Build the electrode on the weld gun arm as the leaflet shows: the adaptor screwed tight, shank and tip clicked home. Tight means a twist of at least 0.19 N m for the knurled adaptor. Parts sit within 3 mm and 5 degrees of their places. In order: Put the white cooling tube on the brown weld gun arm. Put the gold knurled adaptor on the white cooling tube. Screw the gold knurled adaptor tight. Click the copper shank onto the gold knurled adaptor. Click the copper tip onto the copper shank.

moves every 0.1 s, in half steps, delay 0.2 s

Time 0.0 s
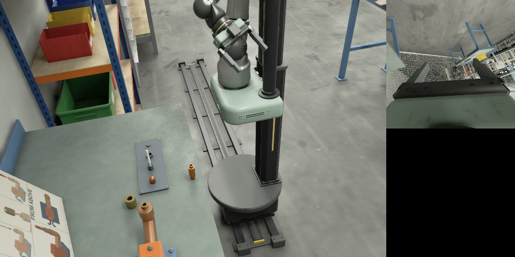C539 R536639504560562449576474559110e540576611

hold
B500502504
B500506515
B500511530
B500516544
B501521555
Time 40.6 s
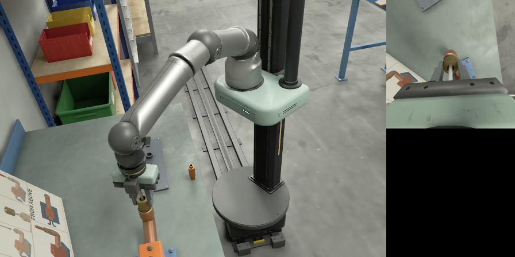C539 R449687406500600499598500482034e498612481

hold
R500500500500492500500
R500500500500454500500
R499500502500412500500
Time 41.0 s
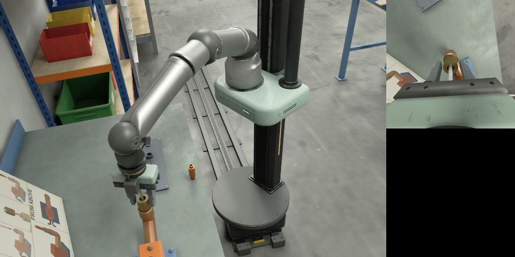C539 R449687406500600499599500485044e498612481

R500500500500394500500
R500500500500392500500
R500500500500392500500
R500500500500390500500e477500509
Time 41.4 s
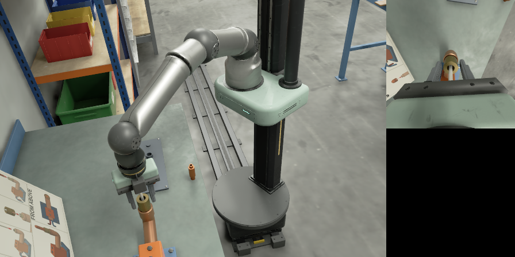C539 R449687406500600500577500564044e495611482

R500500500500390500500
R498500499500392500500
R500500500500392500500
R500500500500392500500
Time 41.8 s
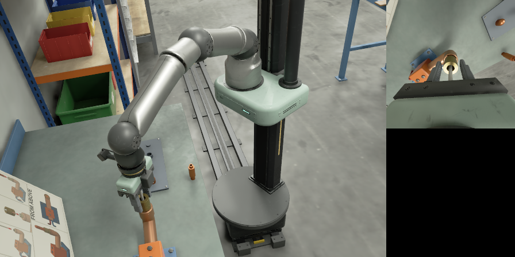C539 R449687406500600500505500600044e491611484

R500500500500392500500
R500500500500390500500
R500500500500390500500
R499500502502392501500
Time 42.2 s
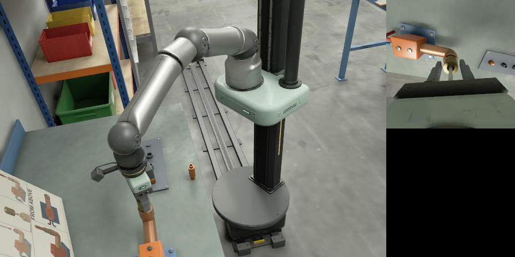C539 R449687406500600500437500577044e488612486

R500500500502392501500
R502500501500390500500
R500500500500390500500
R500500500500392500500
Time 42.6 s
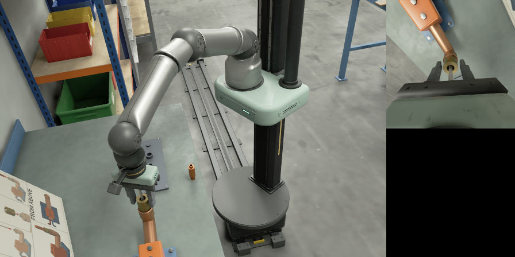C539 R449687406500600500400500505044e485612487

R500502500501392498500
R500500500500392500500
R500500500500392500500
R500500500500390500500
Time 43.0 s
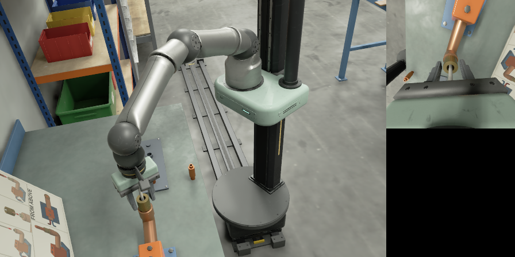C539 R449687406500600500429500429044e482614489

R500500500500390500500
R500500500500392500500
R500500500500392500500
R500500500500392500500
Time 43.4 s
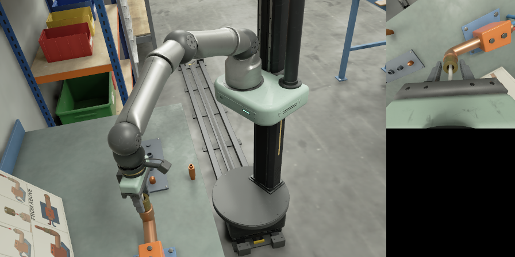C539 R449687406500600500505500400044e479615490

R500500500500390500500
R500500500498398499500
R500500500498438499500
R500500500500480500500
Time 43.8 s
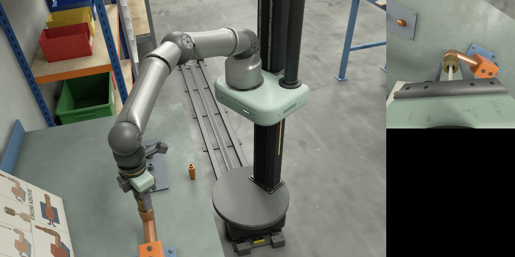C539 R449687406500600500576500435044e477616491

hold
R500500500500500500500
hold
R500500500500500500460
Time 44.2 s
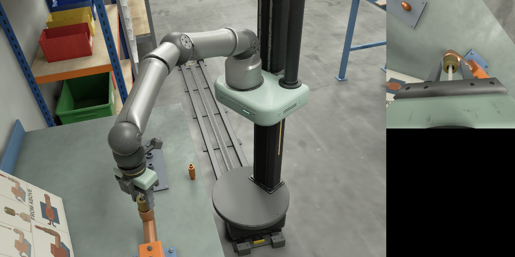C539 R449687406500600500582500443044e477617491

R501500498500500500460
R500500500500500500465
hold
R500500500500508500500e496504502
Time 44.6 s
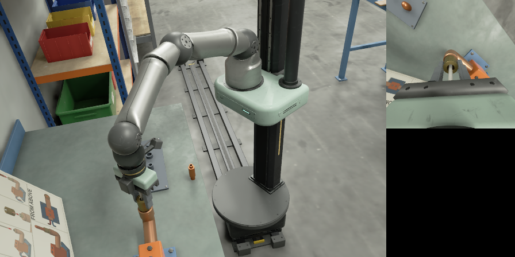C539 R449687406500600500582500443033e477617491

R500500500500546500500e500500500
R500500500500588500500
R500500500500606500500
R500500500500608500500
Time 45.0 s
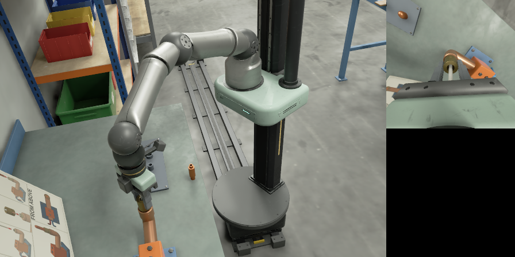C539 R449687406500600500557500418033e477616491

R500500500500610500500
R500500500500610500500
R500500500500608500500
R500500500500608500500
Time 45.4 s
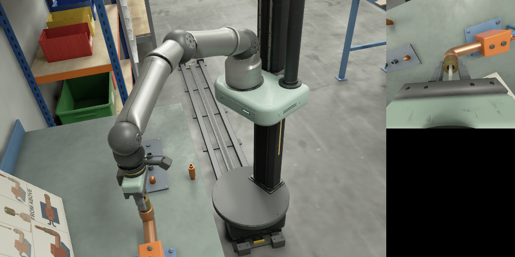C539 R449687406500600500478500403033e480614490

R500500500500610500500
R500500500500610500500
R500502500500608500500
R500502500500608500500
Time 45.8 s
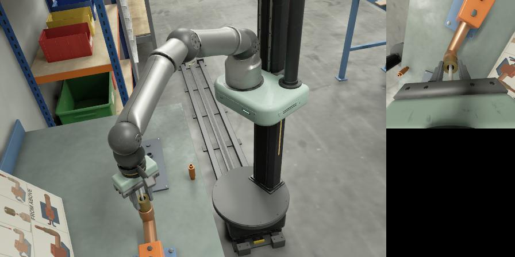C539 R449687406500600500413500451033e483613488

R500502500500610500500
R500502500500610500500e505500494
R500502500500610500500
R500502500500610500500
